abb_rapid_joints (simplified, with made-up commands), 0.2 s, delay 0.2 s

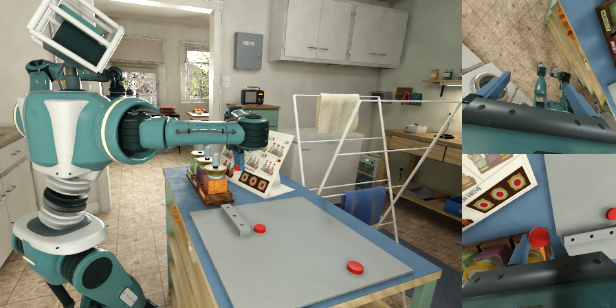R joints 92 62 -89 103 -95 92 -100, 473 -327 154, 9 -8 -99, -64 -77 0, 39. L joints 143 53 -121 120 -57 88 -122, 352 221 288, 0 0 -100, 0 -100 0, 110. Torso joints 424. Base. Camera -436 -784 469, 85 46 -25, 49 -87 3
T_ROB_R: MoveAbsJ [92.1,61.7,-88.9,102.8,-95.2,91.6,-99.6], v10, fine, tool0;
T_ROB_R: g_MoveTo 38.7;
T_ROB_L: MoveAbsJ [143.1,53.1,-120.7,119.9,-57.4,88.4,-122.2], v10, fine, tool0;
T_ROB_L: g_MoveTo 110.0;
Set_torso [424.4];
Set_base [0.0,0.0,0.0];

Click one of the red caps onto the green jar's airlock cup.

T_ROB_R: MoveAbsJ [99.6,44.9,-87.9,95.4,-96.5,98.1,-91.2], v400, fine, tool0;
T_ROB_R: g_MoveTo 0.0;
T_ROB_L: MoveAbsJ [143.1,53.1,-120.7,119.9,-57.5,88.3,-122.2], v10, fine, tool0;
Set_base [-0.1,-0.1,0.0];
